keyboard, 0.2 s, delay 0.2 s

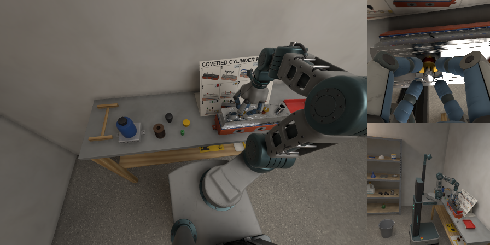R 288 542 412, 0 100 -1, 73 -1 -68, 33, tips 0 -26 157, 27 0 157, 0 26 158, -27 0 158. Base. Head -10 58. Camera 697, 0 85 53, 100 0 0

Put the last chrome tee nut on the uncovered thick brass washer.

> d4 r15 i7 q5 l4
